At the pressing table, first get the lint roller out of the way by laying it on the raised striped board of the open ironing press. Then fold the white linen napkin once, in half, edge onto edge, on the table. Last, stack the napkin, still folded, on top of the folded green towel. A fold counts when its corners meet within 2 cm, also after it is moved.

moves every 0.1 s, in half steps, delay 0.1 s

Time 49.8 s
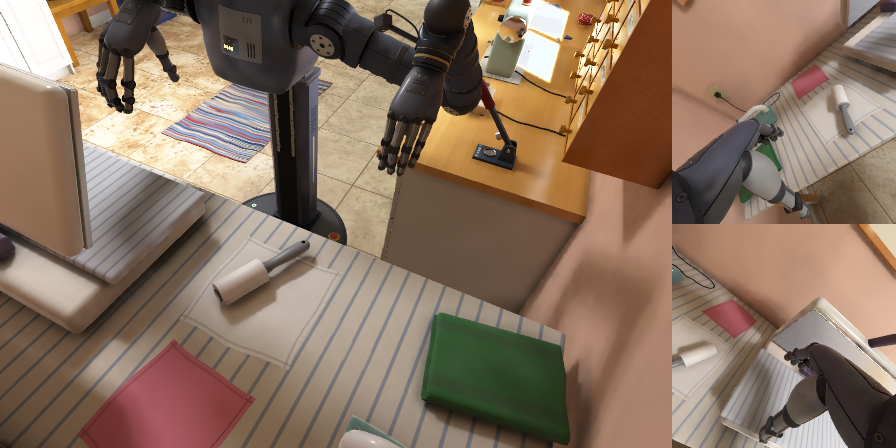C547 R425594414500600500456500410096t515488623i521606624m504606625r487607622l472604602e368558481 L533611403500600500544500590096t515512623i521394624m504394625r487393622l472396602e576620468

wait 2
R503504498500498500500
R509508496502494499500
R515514494502492499500e505502496
R520518490502488496500e506500498
R526524488502484496500e506504495
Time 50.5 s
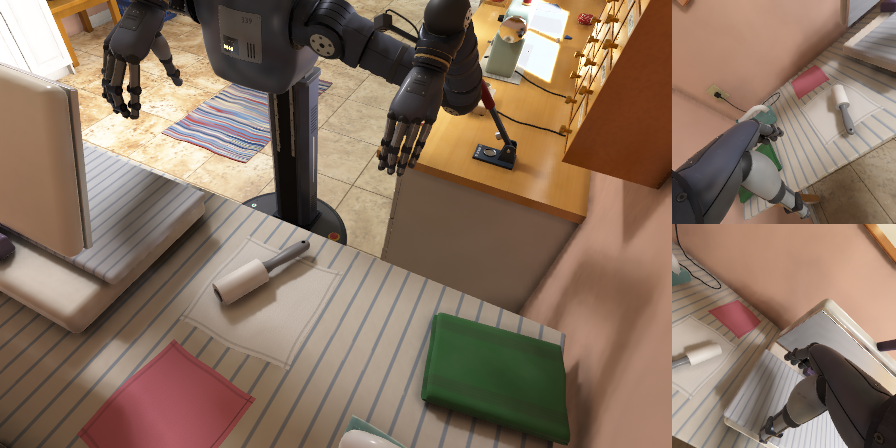C547 R427596413501600501461501408096t515488623i521606624m504606625r487607622l472604602e369559480 L533611403500600500544500590096t515512623i521394624m504394625r487393622l472396602e576620468

R530528487502482496500e508508491
R536532485504478495500e511506492
R541536482502476493500e513508490
R546540481500474493500e514510489
R550544483501470492500e516510488
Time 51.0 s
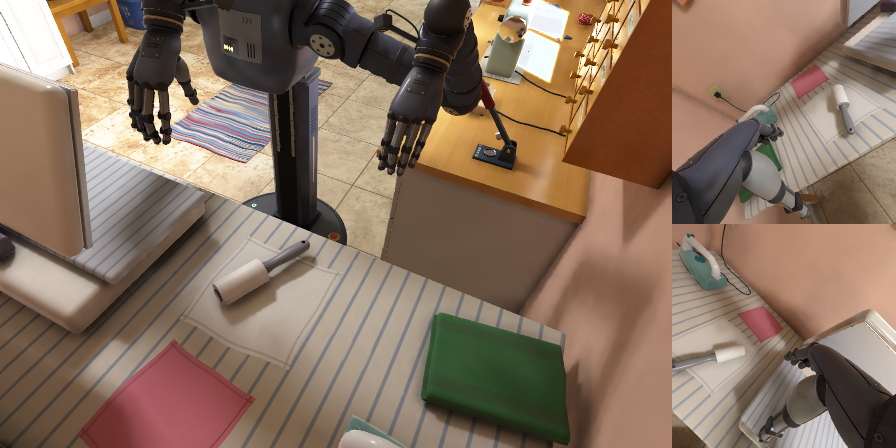C547 R437605409505600504480505402096t515488623i521606624m504606625r487607622l472604602e372560478 L533611403500600500544500590096t515512623i521394624m504394625r487393622l472396602e576620468

R554546482500468490500e518512487
R556548481497466490500e518514487
R560550480494466489500e519516486
R563550480492466486500e522514486
R564548482491464484500e522516486
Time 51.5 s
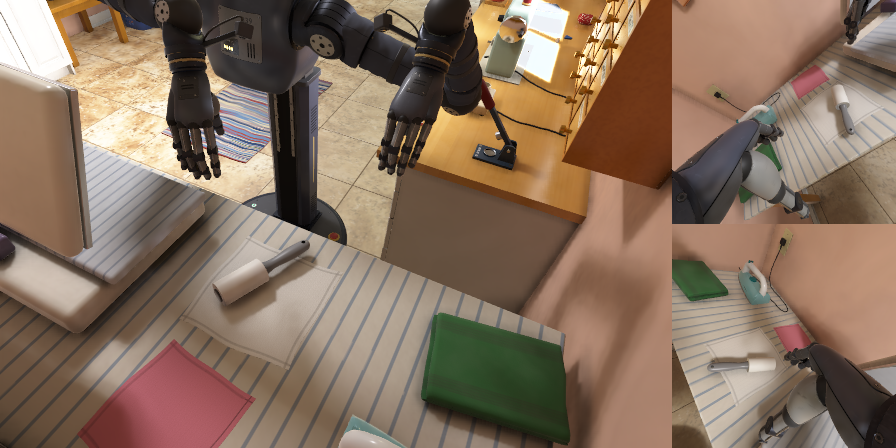C547 R455620403514599505515503401096t515488623i521606624m504606625r487607622l472604602e379565473 L533611403500600500544500590096t515512623i521394624m504394625r487393622l472396602e576620468

R563546480488464484500e525518486
R565542484486468481500e525518486
R570526493495482464500e516520488
R566494508520506440500e500518493
R555460516542528423500e486514498
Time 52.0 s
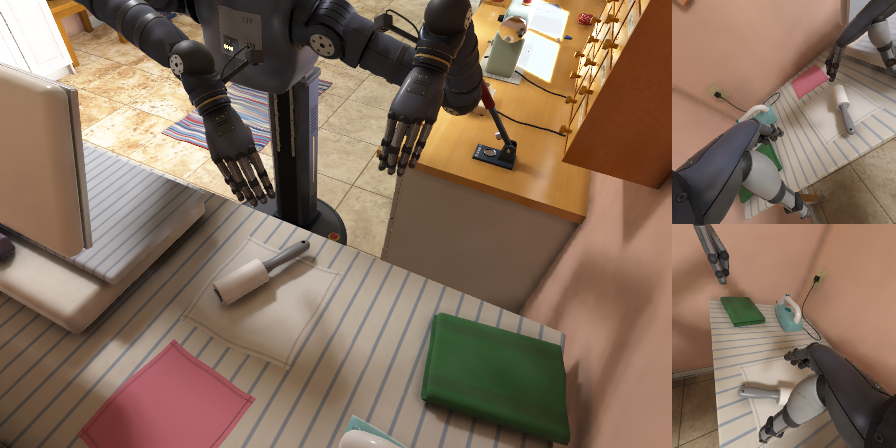C547 R474627401542590508532493406096t515488623i521606624m504606625r487607622l472604602e384570470 L533611403500600500544500590096t515512623i521394624m504394625r487393622l472396602e576620468

R542436513556540418500e476516501
R531426504562542419500e474516502
R520420493566542418500e474518502
R507416482568540417500e474518502
R491416472569540418500e474518502
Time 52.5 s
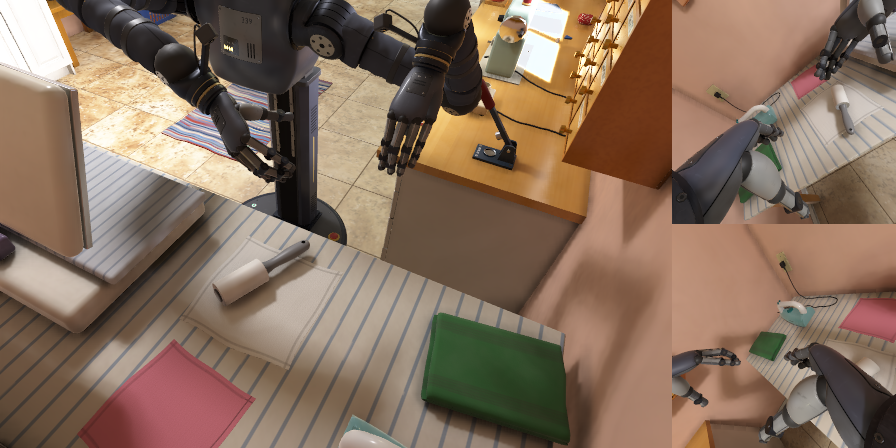C547 R484604401596525514504537407096t515488623i521606624m504606625r487607622l472604602e377574470 L533611403500600500544500590096t515512623i521394624m504394625r487393622l472396602e576620468

R477420462572540419500e474520502
R461428454573540418500e474522502
R450438450574540419500e475520504
R444452445576538418500e478520504
R445468446579534416500
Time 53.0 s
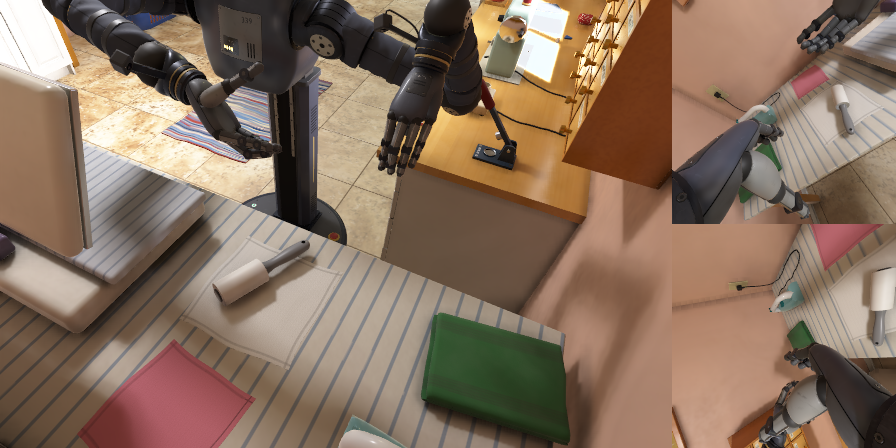C547 R474584388588460474520580443096t515488623i521606624m504606625r487607622l472604602e372578471 L533611403500600500544500590096t515512623i521394624m504394625r487393622l472396602e576620468

R444484449582530416500
R447498452584528415500
R447506452582530413500
R443510450583532410500
R440510450583532410500e502524496
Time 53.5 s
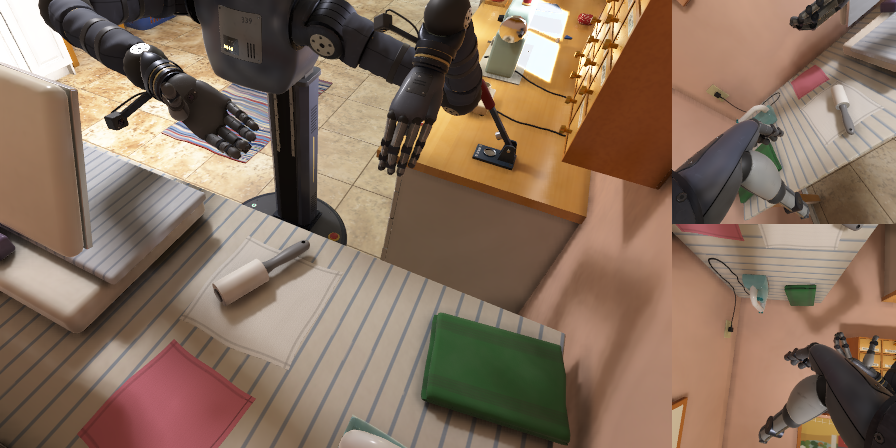C547 R455582370524458412580559494096t515488623i521606624m504606625r487607622l472604602e369586470 L533611403500600500544500590096t515512623i521394624m504394625r487393622l472396602e576620468

R444516455580532410500e505526496
R452526466578530411500e506524495
R462534479576528415500e506524495
R473538490574524419500e506526495
R483540500572520423500e506522495 L498500501
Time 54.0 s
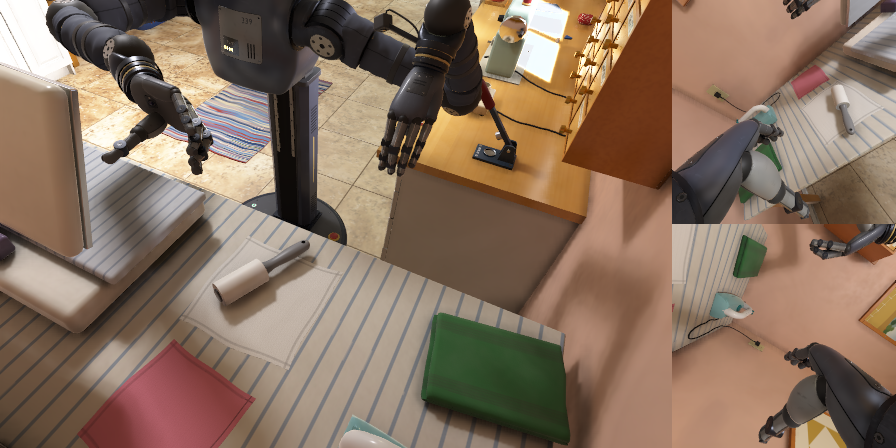C547 R442592362490522403599493488096t515488623i521606624m504606625r487607622l472604602e370591469 L533611403500600500544500590096t515512623i521394624m504394625r487393622l472396602e576620468

R492536506569518428500
R501536512565516434500
R515552516566514438500e514526492
R536590518566514448500e527532490
R554632515562512466500e546546488
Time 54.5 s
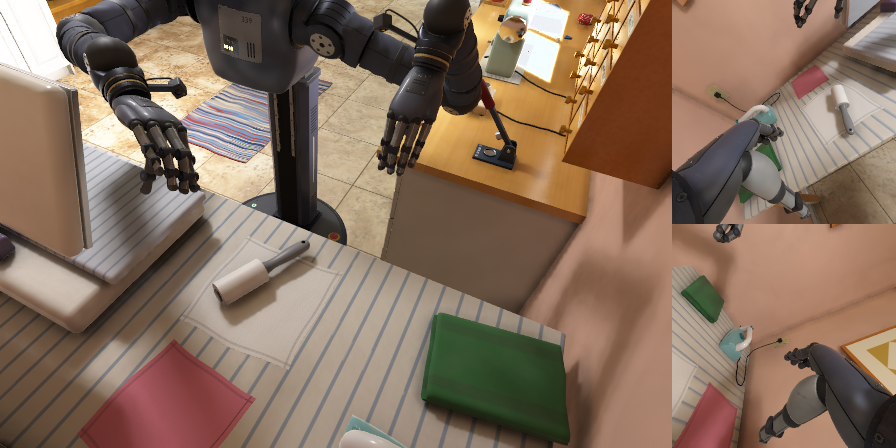C547 R444607366510578438575453454096t515488623i521606624m504606625r487607622l472604602e373597468 L532611403500600500544500590096t515512623i521394624m504394625r487393622l472396602e576620468

R561646514551510484500e556544485
R556632518538508497500e551540492
R547612522530506500500e545534494
R538590521524506499500e539524496
R530572520519506498500
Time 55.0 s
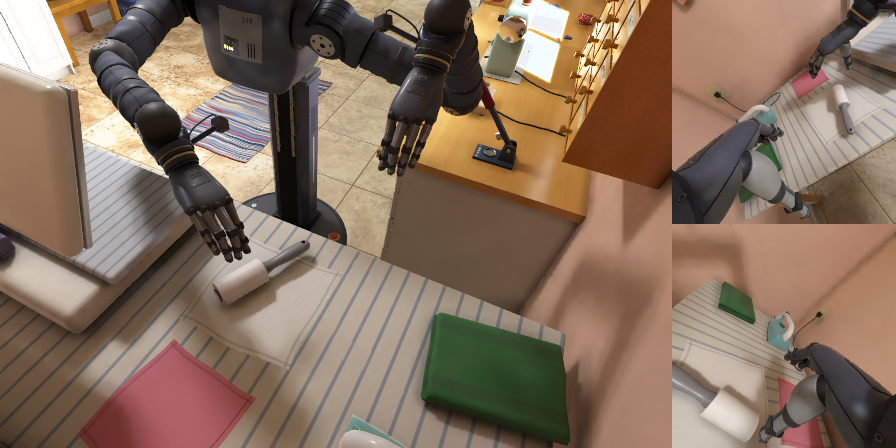C547 R459642372516595473565469431096t515488623i521606624m504606625r487607622l472604602e386608465 L533611403500600500544500590096t515512623i521394624m504394625r487393622l472396602e576620468

R523554518513504500500
R516536511508502501500
R510518507506500501500
R502506503
hold
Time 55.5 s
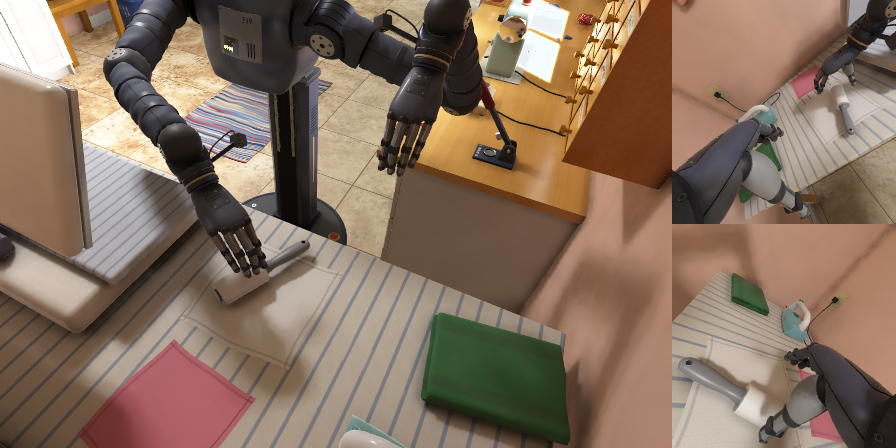C547 R464653376516597482564476427096t515488623i521606624m504606625r487607622l472604602e392613465 L533611403500600500544500590096t515512623i521394624m504394625r487393622l472396602e576620468

hold
hold
R500508500t500504501i500496501m500496500r500496500l500497502
R500522500t500512501i500488501m500488500r500488500l500491505e502498499
R500540500t500511501i500488501m500488500r500488500e503504500
R498554501t500511500i500490500m500489500r500489500l501491504e507518502
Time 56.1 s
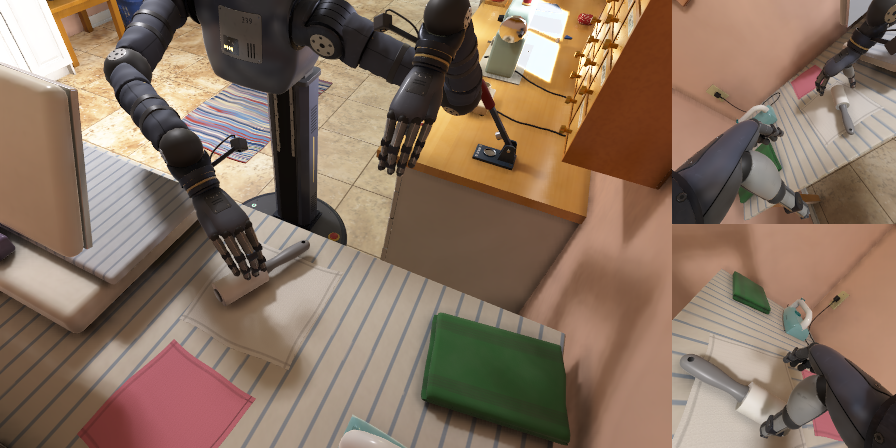C547 R464657376516597482564476427087t515496624i521597626m504599625r488599622l472599605e392613465 L533611403500600500544500590096t515512623i521394624m504394625r487393622l472396602e576620468

R500558503t500512501i500495501m500498500
R500554500t500503500i500498500m500497500r500498500l500499500
R500544500t500513500i500493500m500496500r500499500l500499500
R500534500t501524498i500487500m500491500
R500524500t500497500i500501500m500499500
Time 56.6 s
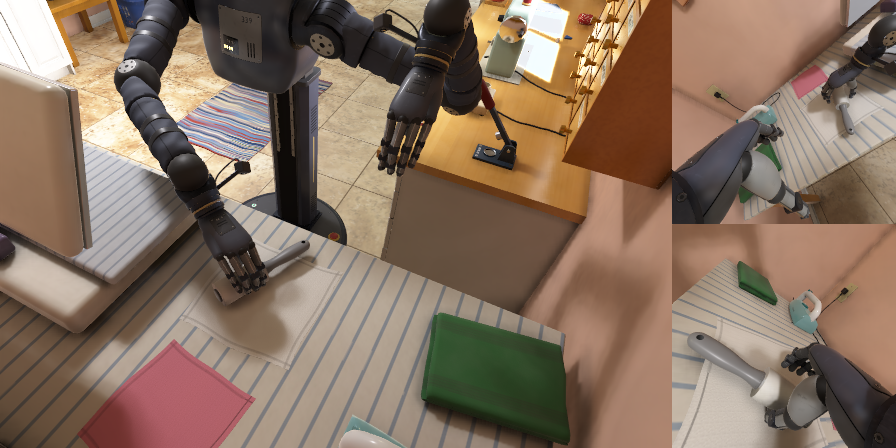C547 R464671376516597482564476427064t515510625i521587626m504590625r488591622l472593608e395619466 L533611403500600500544500590096t515512623i521394624m504394625r487393622l472396602e576620468

R500514500t500488500
R498508501t499481499i500508499
Rt500492499i500503499
Rt500498500
Rt500501500
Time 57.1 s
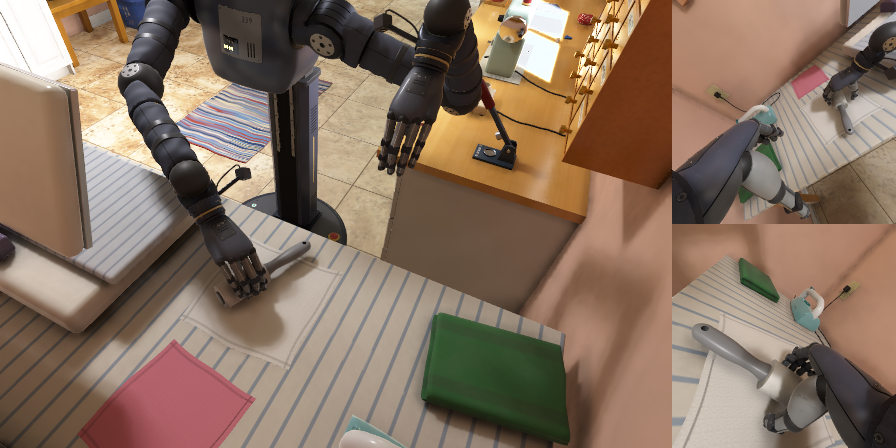C547 R463674376516597482564476427073t515502624i521590625m504590625r488591622l472592608e396622467 L533611403500600500544500590096t515512623i521394624m504394625r487393622l472396602e576620468

Rt500505500i500495500m500496500r500496500l500492502
Rt500505500i500494500m500495500r500495500l500490501
Rt500505500i500494500m500495500r500495500
Rt500505500i500494500m500495500r500495500l500495500
R500500500t500505500i500494500m500495500r500495500l500494500
Rt500505500i500500501m500495500r500495500l500494500
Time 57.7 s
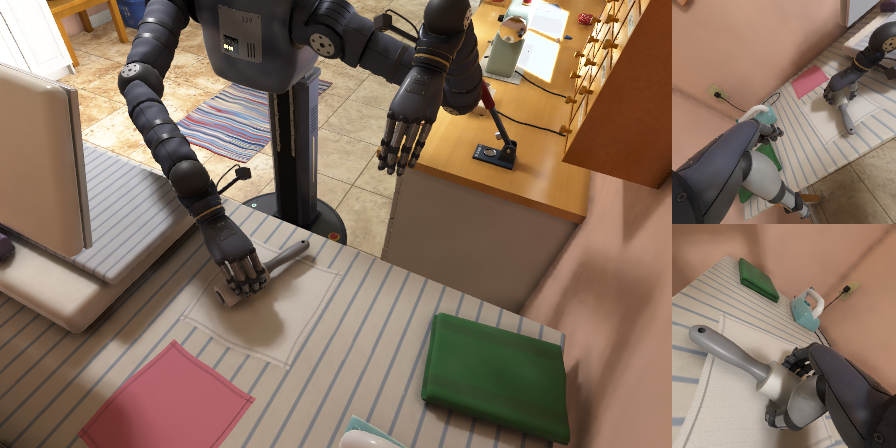C547 R463674376516597482564476427059t515509624i521583625m504584625r488585622l472582609e396622467 L533611403500600500544500590096t515512623i521394624m504394625r487393622l472396602e576620468

Rt500505500i500503500m500495500r500495500l500494500
Rt500504500i500503500m500495500r500495500l500494500
Rt500504500m500495500r500495500l500494500
Rt500499500m500495500r500495500l500495500
Rt500505500i500497500m500499500r500498500l500505500
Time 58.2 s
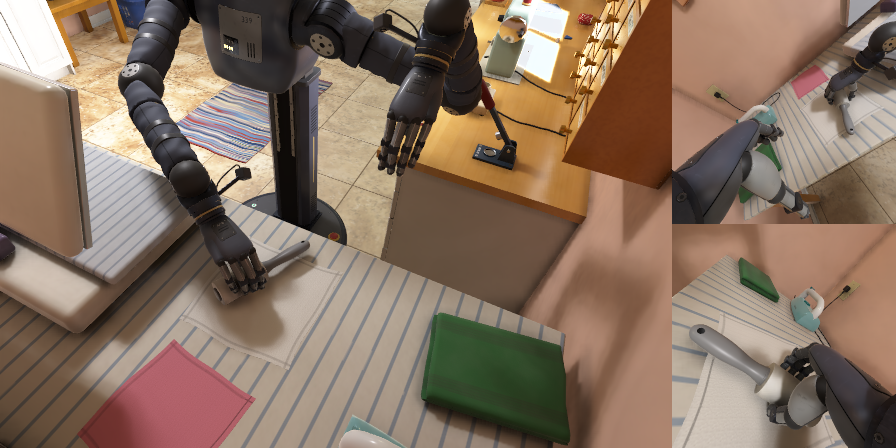C547 R463674376516597482564476427052t515513624i521584625m504577626r488577622l472572609e396622467 L533611403500600500544500590096t515512623i521394624m504394625r487393622l472396602e576620468

Rt500514498i500493500m500498499
Rt500522497i500490500m500497499
Ri500491499m500495498r500497499
Rt500520496i500490499m500490498r500495499l500498500
Rt499519496
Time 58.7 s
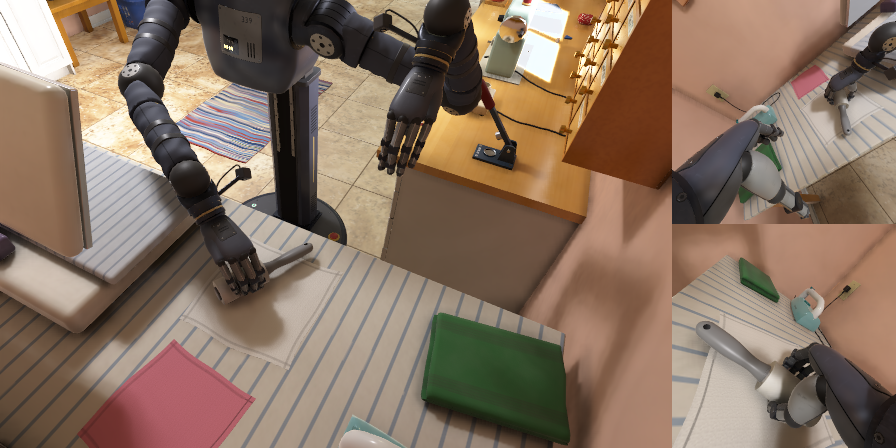C547 R464674376516597482564476427046t516517624i521579625m504578625r487577622l472578609e396622467 L533611403500600500544500590096t515512623i521394624m504394625r487393622l472396602e576620468

hold
Rt499520496l501498500
Rm501491498
R498496501
R498486501
R494470502
R489446506500502500500
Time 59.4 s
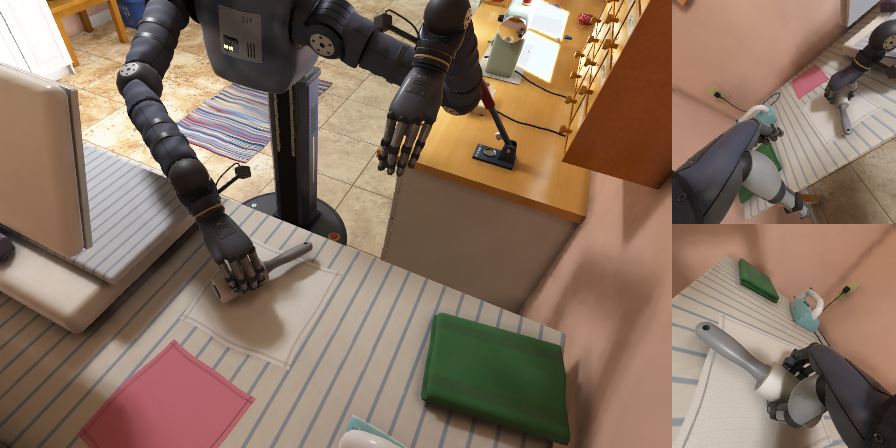C547 R463671376516597482564476427046t516517624i521579625m504577625r487576622l473574609e394620466 L533611403500600500544500590096t515512623i521394624m504394625r487393622l472396602e576620468

R482428509500504500500
R466420515500512500500t498520496l500499500e437450500
R450424523500522500500e422444506
R434430532502532499500e414448515
R422436539502538499500e416456521
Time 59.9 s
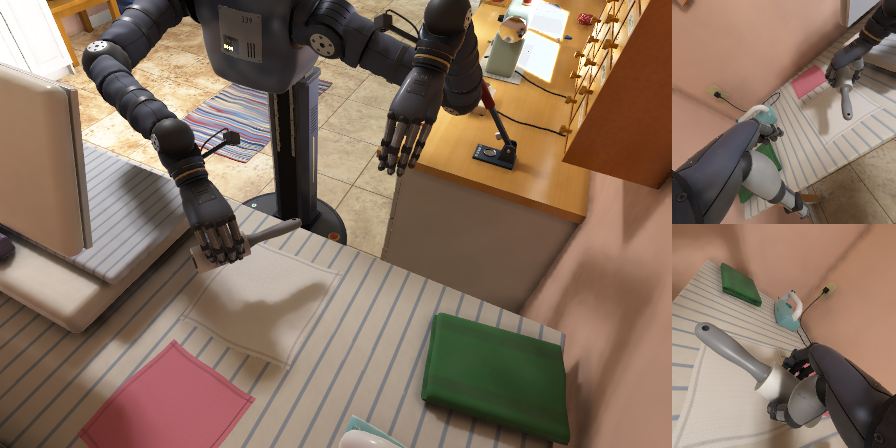C547 R454653380513597479554476420046t516517624i521578625m504577625r487576622l473574609e381610466 L533611403500600500544500590096t515512623i521394624m504394625r487393622l472396602e576620468

R413450540502542499500e417468530 L497502500
R408466541500542500500e427476530 L495508496t500496501i500504501m500504500r500504500l500503502
R405484544500542500500 L488524491500504500500t500489501i500512501m500512500r500512500l500509505
R401496544502544499500 L479536486502506499500i500512501m500512500r500512500
R399500546503544500500 L473546480502506499500t500487500i500512500m500512500r500512500l501509504
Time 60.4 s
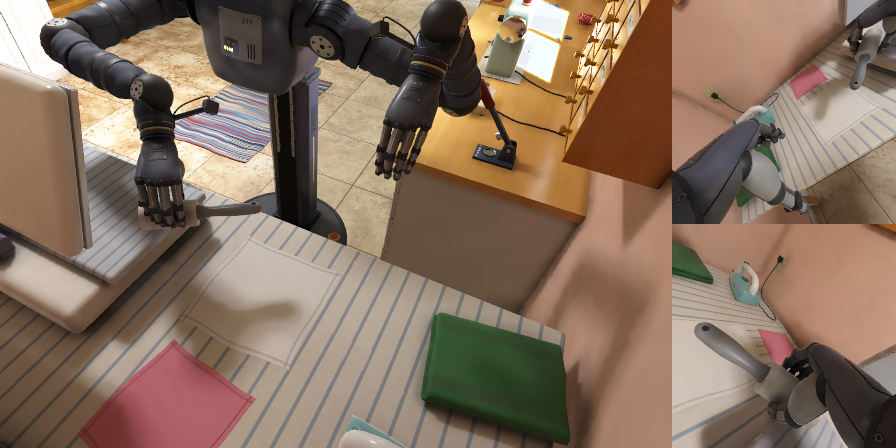C547 R429643391505597475519475405046t516517624i521578625m504577625r487576622l473574609e359603474 L531614402500600500545500589088t515505624i521403626m504401625r487401622l472401605e576621468

R398502547503544500500e447500540 L469552478502506499500t500488500i500511500m500512500r500512500l501510503
R399502546503544500500e450498540 L469556478502506499500t500487500i500511500m500512500r500512500l501509502
R399502546503544500500e454496539 L469556478502506499500t500493500i500509500m500511500r500510500l500508501
R401506544503542500500t497520496e459500538 L470556477502506499500t500495500i500504500m500505500r500505500l500506500
R406506541501540502500e462500539 L469552476500506500500t500499500i500500499m500500499r500503500
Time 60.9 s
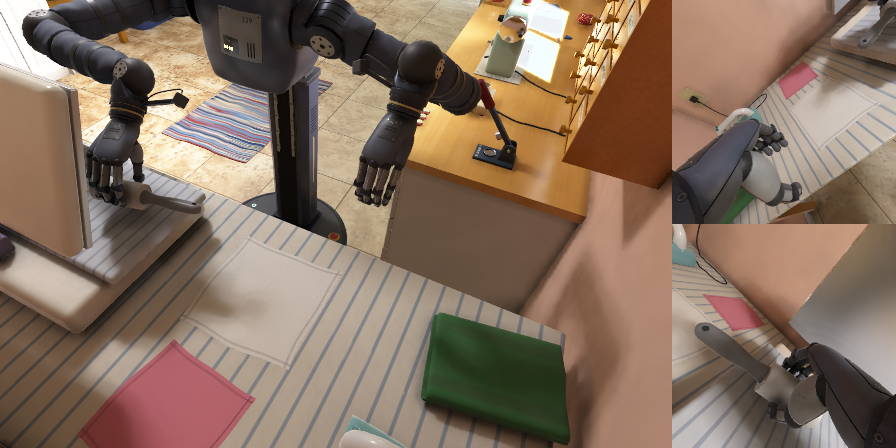C547 R399643404494597476476475406046t516517624i521578625m504577625r487576622l473574609e342603488 L522631395502600503551497586054t515489624i521419626m504420625r488419622l473416609e577620469

R418514537501532502500e464508539 L470554477500506500500t500489499i500505499m500502499
R431520532503522500500e472508533 L469554478502508499500t500498500i500502500m500501500
R448524521503514500500 L469556478502508499500t500492499i500505500m500503500
R467526512502508499500 L469556476502506499500t500503501i500499501m500500501
R485522506500504500500 L469554476500506500500t500503500
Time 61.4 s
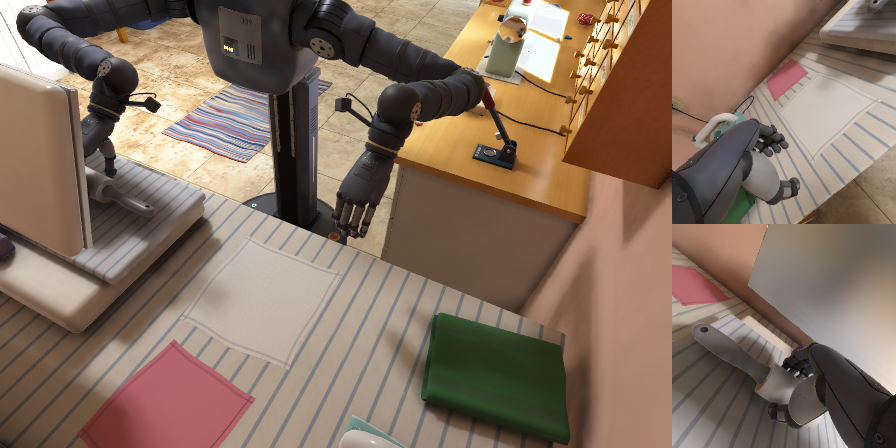C547 R383648411490597478459476412046t515516624i521578625m504577625r487576622l473574609e335605495 L514644389503600504556495583045t515482624i521423625m504421625r488420622l473418609e577616466

R495516504 L470554477500506500500e496450475
L472552479502506499500i500499500
L473548480502506499500
L479536486500504500500
L488522491
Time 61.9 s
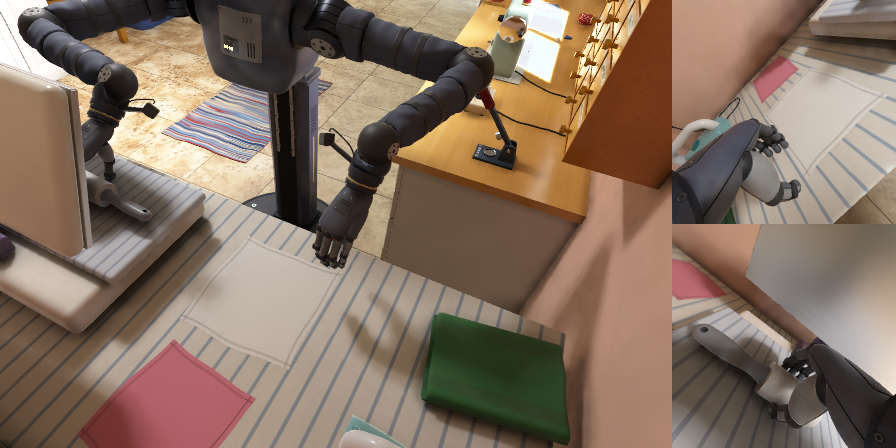C547 R381650412489597478458476413046t515516624i521578625m504577625r487576622l473574609e335606497 L506658383505600506561492579050t515486624i521421626m504420626r488420622l473418609e575601458

Rt499521496r501496499 L495510496
hold
hold
L500498500500502500500
hold
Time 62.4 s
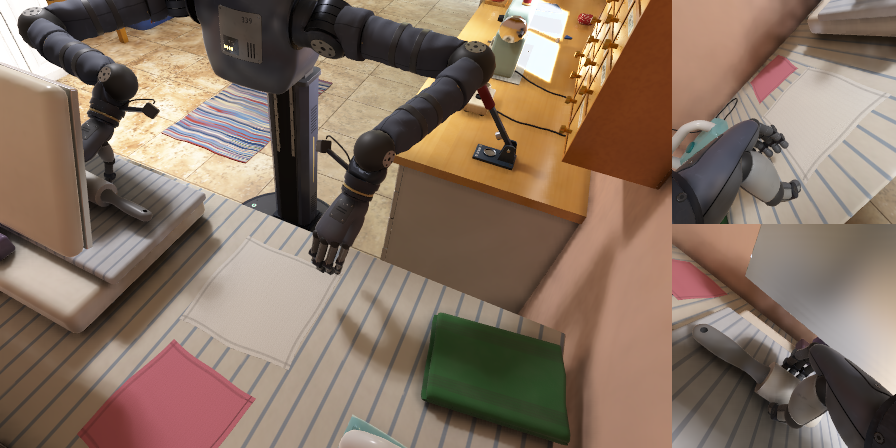C547 R381650412489597478458476413046t515516624i521578625m504577625r488577621l473574609e335606497 L505660383505600506561493579051t515486624i521421626m504420626r488420622l473418609e573597455

hold
R501500502t500516497i499494499m500493498r500497500l499500500
Rt500505500i500498500m500498500r500499500l499500500
Rt500499500i500501500m500501500r500501500l500501500
Rt500498500i500502500m500502500r500502500l501502500
Rt500498500i500504500m500504500r500504500l501504500
Rt500497500i500505500m500504500r500505500l500505500
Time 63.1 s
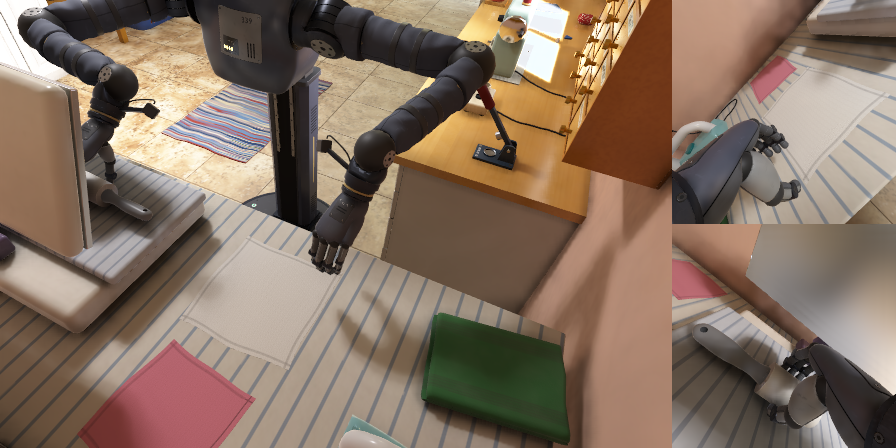C547 R382650412489597478458476413051t515514625i521580625m504580626r488579622l473576609e335606497 L505660383505600506562493579051t515486624i521421626m504420626r488420622l473418609e573597455

Rt500490500i500509500m500509500r500510500l500513500
Rt500492500i500506500
hold
hold
Rl500501500
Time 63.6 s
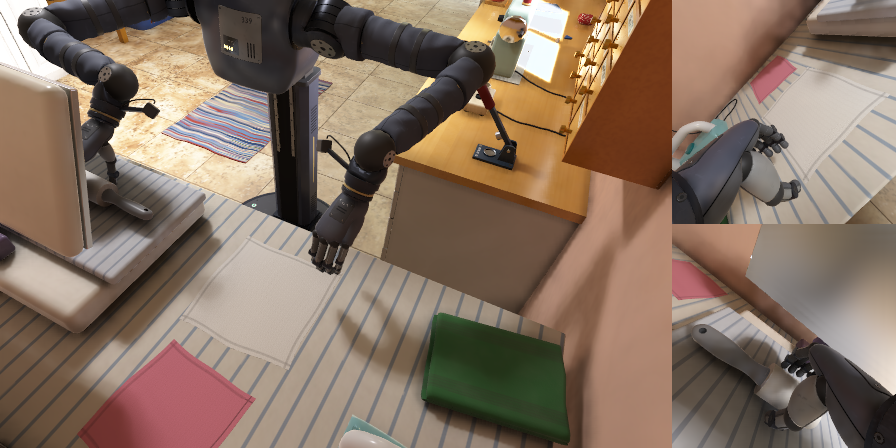C547 R382650412489597478458476413068t515505625i521588626m504588626r488588622l473589609e335606497 L505660383505600506561493579051t515486624i521421626m504420626r488420622l473418609e573597455

Rl500501500
Rl500501500
Rl500501500
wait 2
R500486500
R500470500
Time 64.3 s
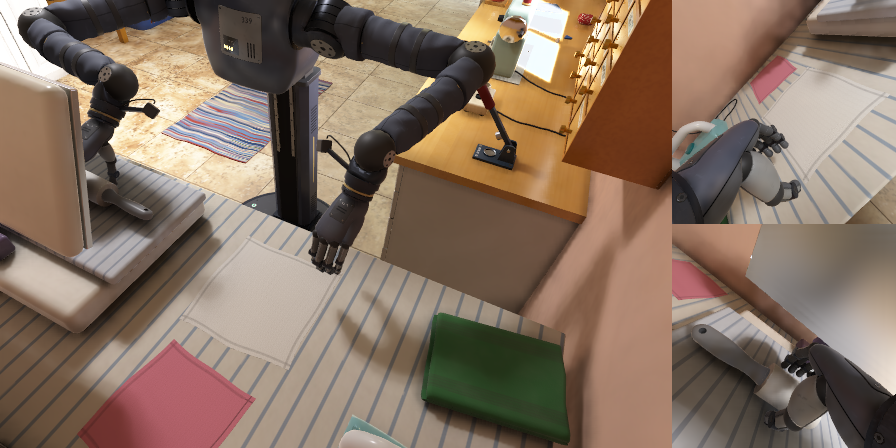C547 R382650412489597478458476413068t515505625i521588626m504588626r488588622l473590609e335606497 L505660383505600506561493579051t515486624i521421626m504420626r488420622l473418609e573597455

R504450499
R512438499502498499500t500503500i500496500m500496500r500496500l499497500
R536444498504496499500t500509500m500495500r500495500l499496500
R561462494507492500500t500509500i500496500m500495500r500495500l500497500e527470462
R584482492510488497500t500504500i500495500m500495500r500495500l500501499e543478450
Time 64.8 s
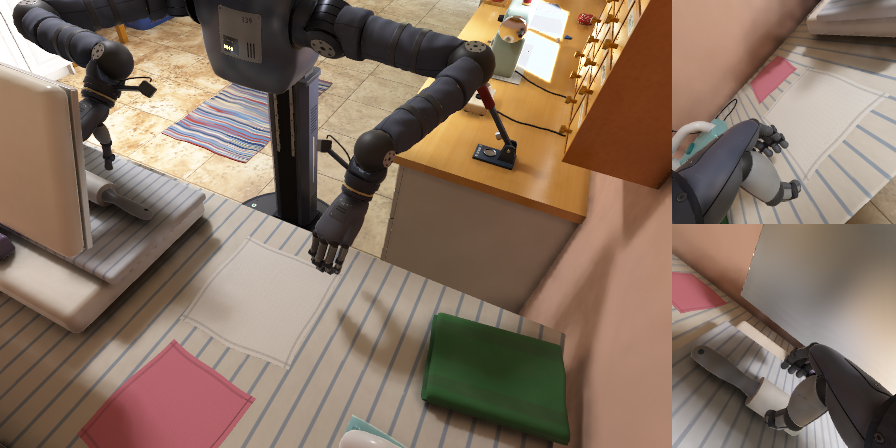C547 R385638412490597479459477412062t515508625i521585626m504585626r488585622l473585610e336601494 L505660383505600506561493579051t515486624i521421626m504420626r488420622l473418609e573597455

R601496492512486496500t500503500m500495500r500496500l499503498e552492443
R608502491512484496500t500503500i500498500m500499500l499499498e561498442
R610502490511484494500t501517498i500493499m500496499e565498444
R607504490511486494500t500503500i500497500m500498500l499500498e568498447
R607510490512486496500t500497500i500499500m500499500l499501499e573502450
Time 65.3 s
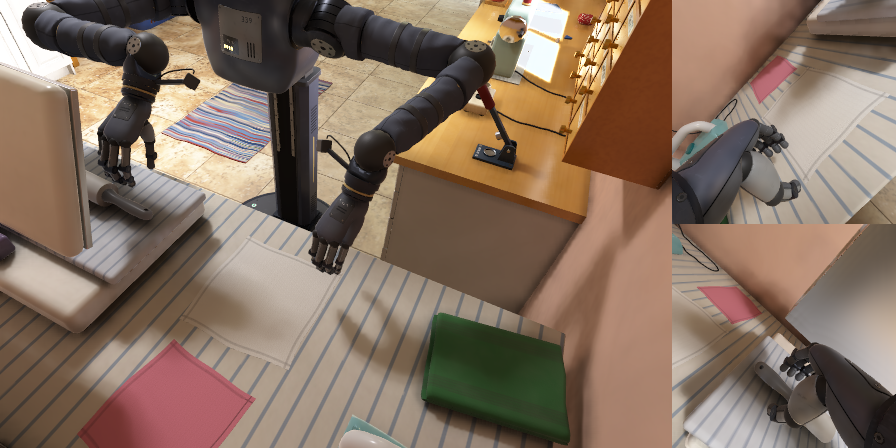C547 R415636410497599490472489405042t515521624i521578625m504579625r488580622l473581609e355597477 L505660383505600506561493579051t515486624i521421626m504420626r488420622l473418609e573596455

R606518488513484498500i500503500e578506454
R605526484513486498500i500502500e580504460 L500500500
R601530482512486496500e584488465 Le499500498
R598534481512486496500e581494472
R585544484510490497500e578510477
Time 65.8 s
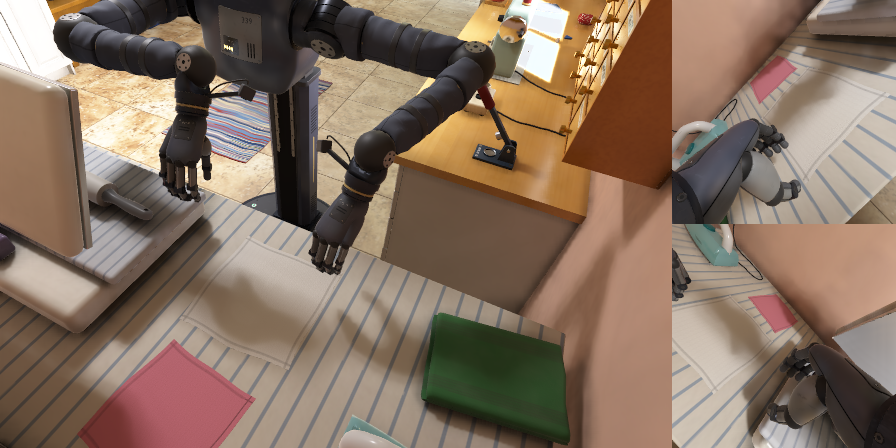C547 R441642406499600501484501401049t515515624i521579625m504579625r488580622l472582609e373597468 L505660382505600506561493579051t515486624i521421626m504420626r488420622l473418609e573597455

R570554487506492498500e568532484
R550564490503496498500e547546492
R532568493e533546498
R519556496
R510534497
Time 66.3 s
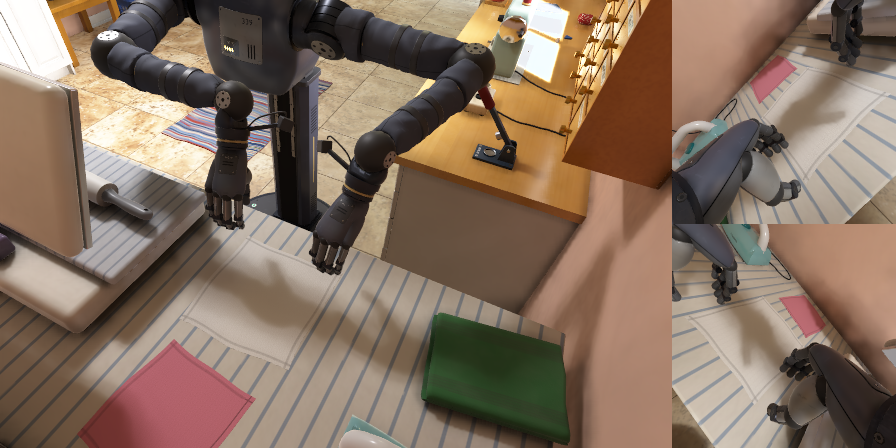C547 R459659403501600508490508401050t515515624i521579625m504579625r488580622l472582609e391606464 L505660382504600506562493579051t515486624i521421626m504420626r488420622l473418609e573597455

R504516499
hold
hold
R498500501
hold
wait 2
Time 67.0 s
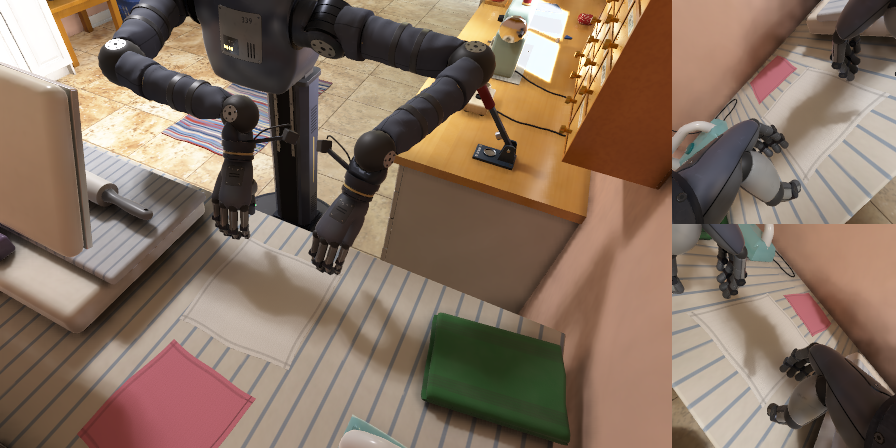C547 R460662403501600507489507401050t515515624i521579625m504579625r488580622l472582609e391608464 L505660383505600506561493579051t515486624i521421626m504420626r488420622l473418609e573597455

L507498500499498498500
L519496498
L528494497496496498500
L536494498496494498500e510558527
L537498500498494497500e507576530
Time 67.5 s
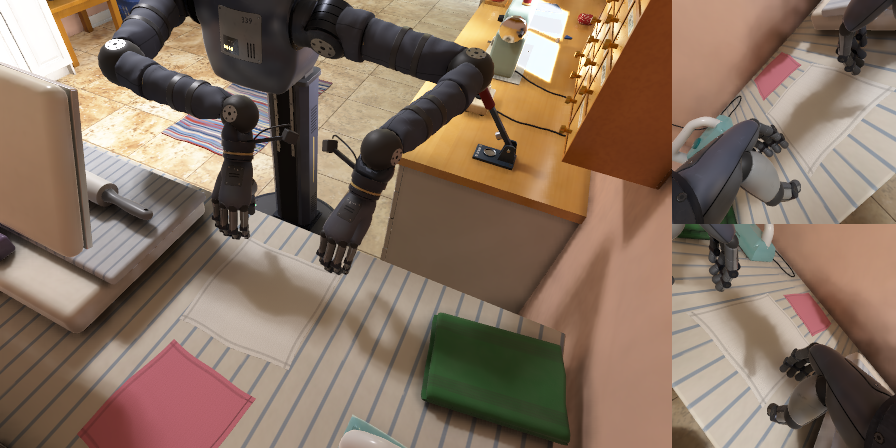C547 R460662403501600507489507401050t515515624i521579625m504579625r488580622l472582609e391608464 L511659382506600503559494581051t515486624i521421626m504420626r488420622l473418609e575605459

L533502500498496497500e496590525
L521506502498496497500e484598519
L508510504e471604512
L494512502503500500500e457602500
L480510500504502502500e447594490
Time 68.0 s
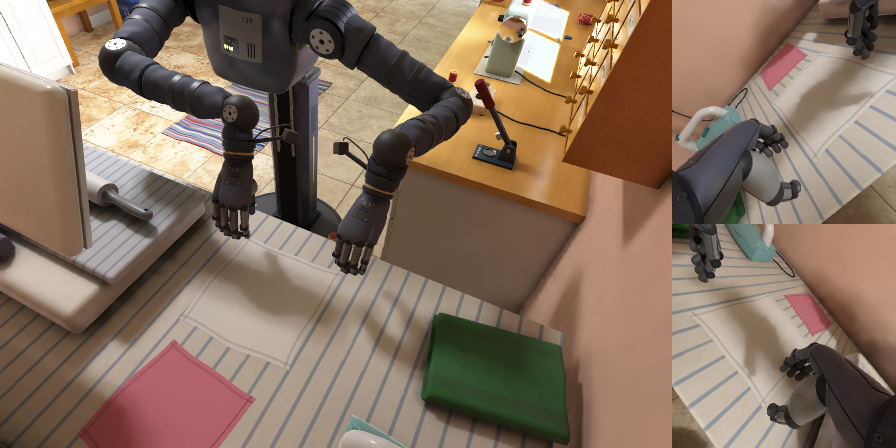C547 R460662403501600507489507401050t515515624i521579625m504579625r488580622l472582609e391608464 L516661382507600502556494582051t515486624i521421626m504420626r488420622l473418609e572626464

L468508501502504503500e441584484
L462504503502506503500e438570481
L464500502503506500500e444554479
L470496500501506502500e454536482
L478498501501504502500e469522488
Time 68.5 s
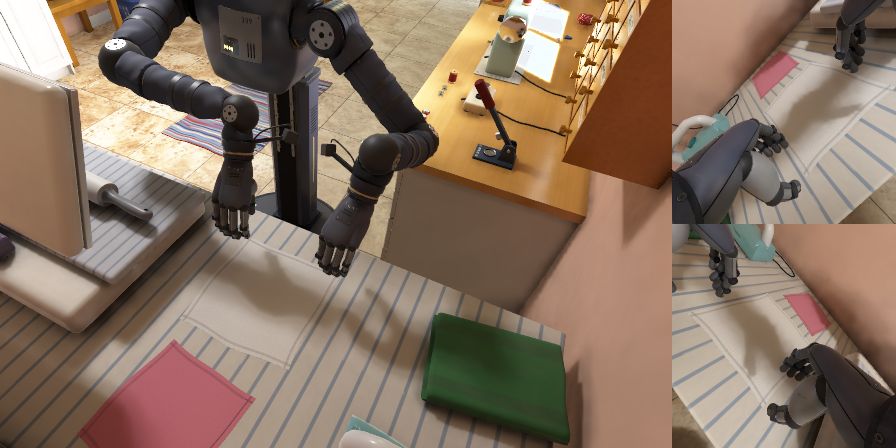C547 R460662403501600507489507401050t515515624i521579625m504579625r488580622l472582609e391608464 L507662382505600505561493579051t515486624i521421626m504420626r488420622l473418609e554649459

R500500500 L488498501e485510494
hold
L500500500
hold
hold
R500508500 L500508500
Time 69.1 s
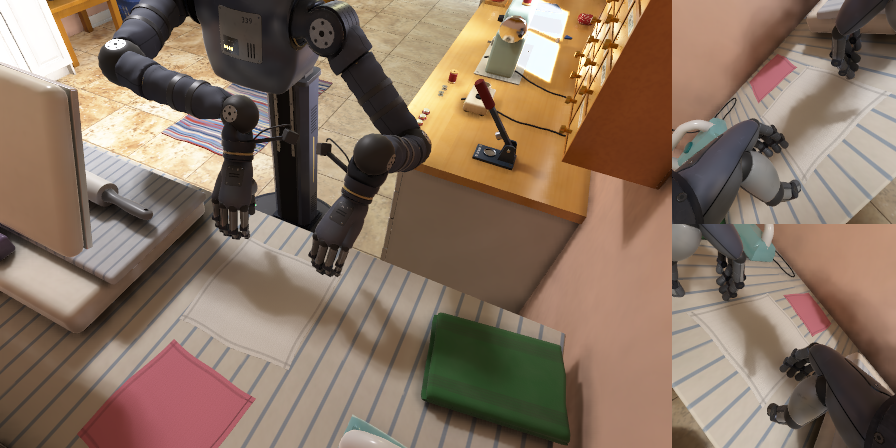C547 R460662403501600507489507401050t515515624i521579625m504579625r488580622l472582609e391608464 L505662383504600505561493579051t515486624i521421626m504420626r488420622l473418609e553650458

R500520500 L500520500
R500538500e504532505 L498538501
R500554500e504550509 L498554501
R500556500e506546508 L500556500
R500546500e506538508 L500548500
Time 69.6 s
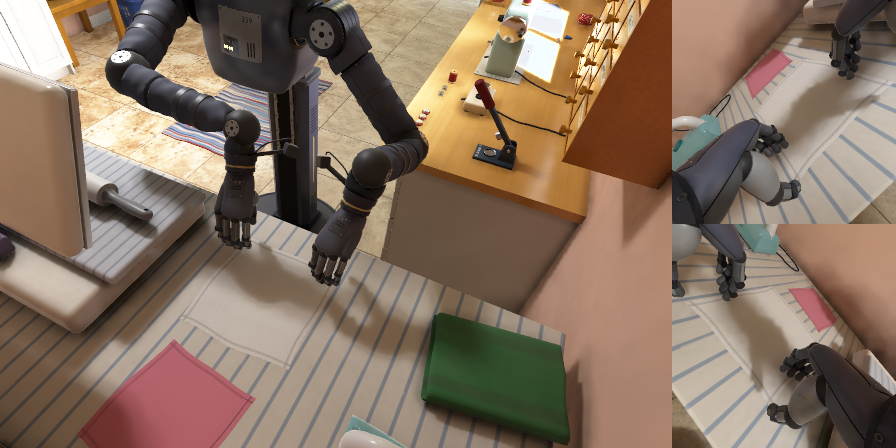C547 R460673403501600507490507401050t515515624i521579625m504579625r488580622l472582609e393617466 L505673383504600506561493579051t515486624i521421626m504420626r488420622l473418609e552654462

R500532500e504534509 L500532500
R500520503e503528508 L498520501
R500510503e501516504 L498510501
R498510501
hold
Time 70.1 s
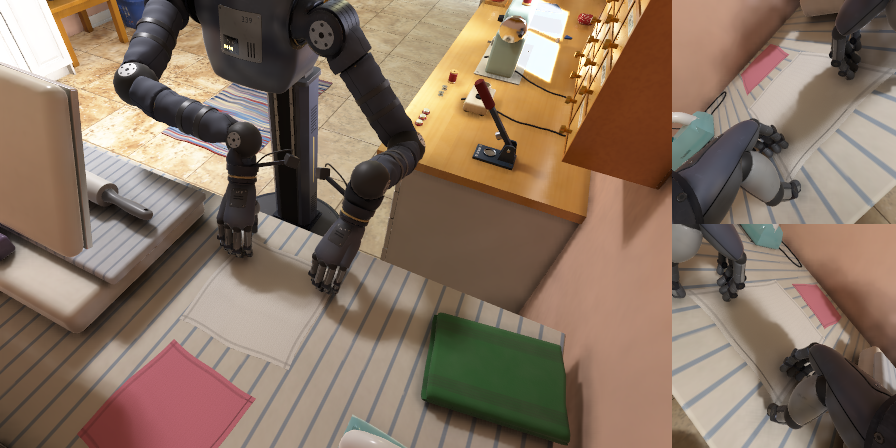C547 R460677403501600506490506401050t515515624i521580625m504580625r488580622l472582609e393622467 L505677382504600504561494579050t515486624i521421625m504421625r488420622l473418609e551656464

hold
R500508503 L501508502
R503506510 L503506508
R507502520i500499500 L508502517
R516502531 L514502529i501500500
R520504540 L519502538
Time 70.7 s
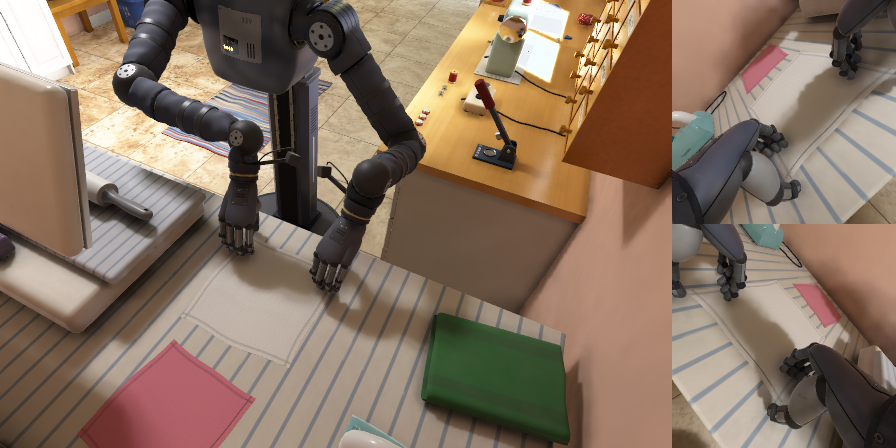C547 R461677405501600506489506401051t515515624i521579625m504581625r488580622l472582609e393622467 L506677384504600504561494579052t515486624i521419626m504419625r488420622l473418609e552656466

R521504544 L520502543m500502500
R520504543m501497501 L521502542
R520504543 L520502540i500501500
R521504544m501496500 L518502541
R522504546e507528510 L520502543i499501500m500502500
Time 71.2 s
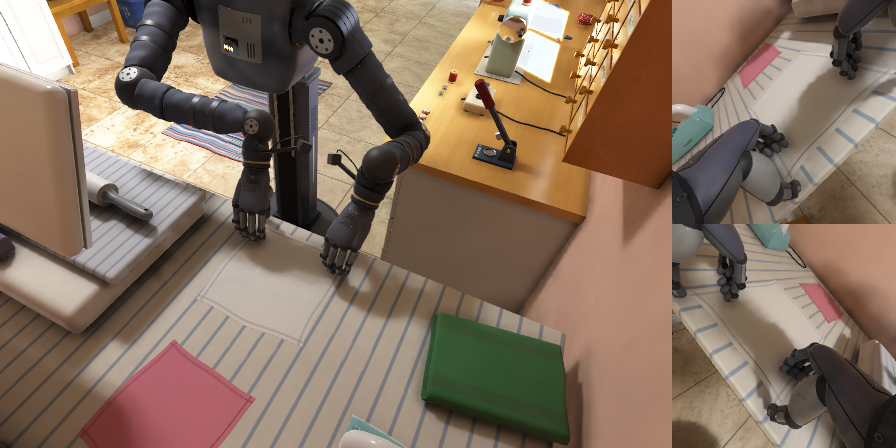C547 R467677416501600506489506401050t515514624i521579625m504581626r488580622l472582609e393624468 L511677395504600505561494579051t515486624i522420626m504420625r488420622l473418609e556657476

R521506544500500500500m500498500r500497500l500497500e508532511 L520502540500502500500m500501500r500503500l500503500
R518508537488500501500t500507500i500496500m500498500r500494500l500494500e505534514 L516506535492502509500t500492500i499504500m500503500r500506500l500506500
R514512532475498504500t500503500i500497500m500496500r500497500l500496500e503540518 L514510529480500517500t500497500i500504500m500504500r500503500l500504500
R512514529470498503500t500509499i500496500m500496500r500496500l500496500e504546522 L512512526476500521500t500492499i500504499m500503499r500504500l500504500
R510512523468500504500t501520495i500489498m500491498r500496500l500496500e505546524 L511512522474500519500t501481496i500511498m500508498r500504500l500503500
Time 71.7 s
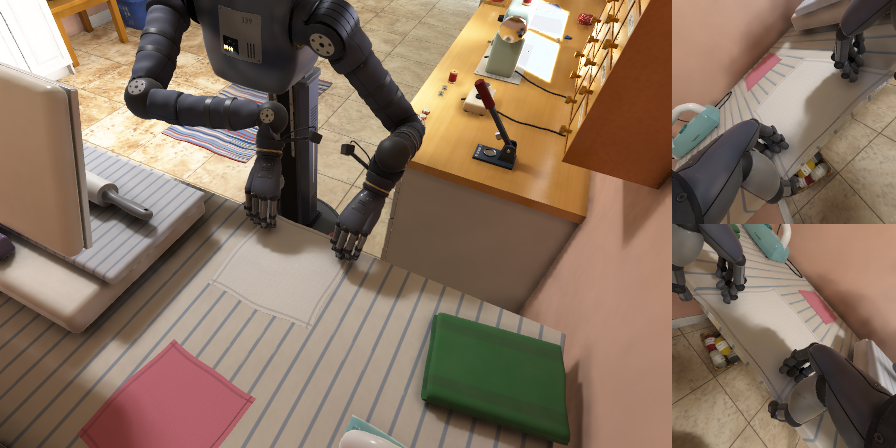C547 R471678425499599490490490401043t515519624i521576625m504579625r488576622l472577609e395635472 L515678404493599492561511578043t515481624i521424625m504422625r488424622l473423609e554662496

R509512518468500504500t500503500i500498500m500499500l500497500e508544524 L510510517474500519500t500501500i500501500m500502500r500503500l500502500
R508512517468500504500t501512498i500493499m500495499r500496500l500497500e506544525 L508510514476500521500t501491499i500507500m500504500r500504500l500503500
R506512515467500502500t499492502i500500501m500498501r500499500l500499500e506542525 L505510514474500522500t499507502i500501501m500501501r500501500l500501500
R505510514465500504500t500502500i500497500m500498500r500497500l500497500e506540528 L505508514473500520500t500498500i500502500m500501500r500502500l500503500
R504510512465500504500t501513496i500490498m500495499r500497500l500497500e507540530 L504508509473500520500t501485496i500509498m500505499r500503500l500503500
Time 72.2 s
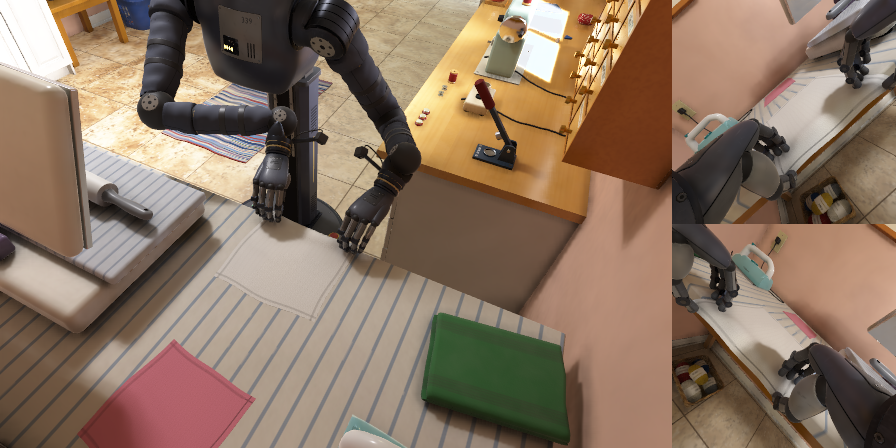C547 R473680428496593462490462408029t515529623i521571625m504574625r488571622l472573609e396644477 L516680407476593470557538573031t515474623i521428626m504426625r488429622l473427609e546666511

R504508509467500502500t503529489i500483495m500491497l500497500e507538530 L503508508473500520500t500499501i500505500m500504500r500504500l500504500
R504508505468500504500t504536483i499479493m500488497r500497500l500497500e506536528 L501508504473500520500e466510531
R502508503470500503500t503524488r500497500l500496500e506532528 L501506502477500520500m500503501e480504523
R500508503480500503500t501509497i499487497r500496500l500496500e502520519 L501504502487500512500t500493498i500505499m500502500r500504500l500504500
Rt501502500i500490498m500498500r500496500l500496500 L500502500495500504500t502476492i500512496m500506498l500504500
